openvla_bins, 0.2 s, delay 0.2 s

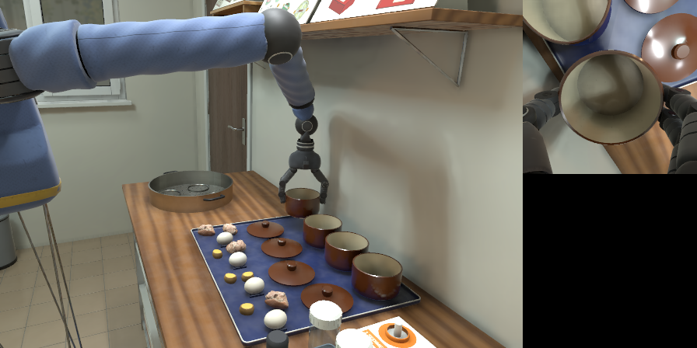R 149 84 1388, -1 96 30, -99 -5 10, 117, tips 0 -70 177, 15 69 178, -15 69 179. Base. Camera 599, 2 -96 -29

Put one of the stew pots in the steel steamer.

101 115 150 128 128 128 170 128 128 128 128 128 128 128 128 128 128 128 128
